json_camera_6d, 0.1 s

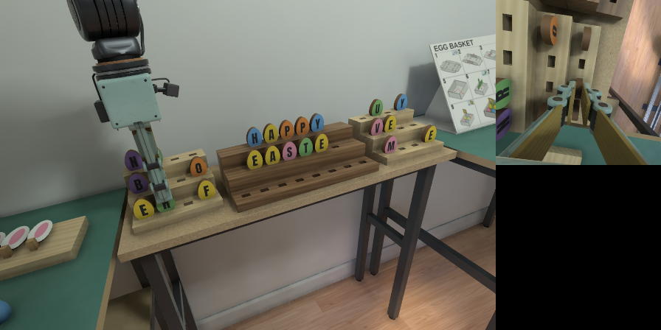R -188 55 543, 12 89 45, 37 38 -85, 11. Base. Camera 1144, -11 -89 -44
{"arm": {"position": [-0.188, 0.055, 0.543], "rotation": [0.920, -0.265, 0.289, 0.375, 0.378, -0.847], "gripper": 0.011}, "base": [0.000, 0.000, 0.000]}

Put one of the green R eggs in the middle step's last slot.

{"arm": {"position": [-0.189, 0.050, 0.541], "rotation": [0.920, -0.265, 0.289, 0.375, 0.378, -0.846], "gripper": 0.000}, "base": [0.000, 0.000, 0.000]}
